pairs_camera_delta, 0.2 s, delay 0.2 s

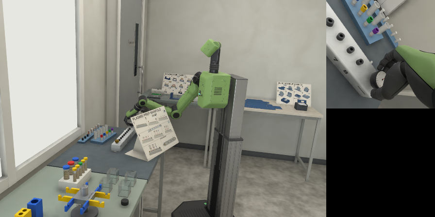R -251 120 2328, 6 85 53, -100 7 0, 48, tips 15 15 124, 24 78 125, 6 79 126, -10 40 66. Base. Camera 803, 6 -97 -25

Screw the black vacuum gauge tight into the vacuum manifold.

position x=+0 y=+1 z=+0 rotation rx=-0.1 ry=+0.1 rz=+0.0 grip=-10 thumb thumb_x=+0 thumb_y=+5 thumb_z=+0 index index_x=+0 index_y=-5 index_z=+0 middle middle_x=+0 middle_y=-5 middle_z=+0 ring ring_x=+0 ring_y=+0 ring_z=+0 | base forward=+0 left=+0 turn_left=+0.0
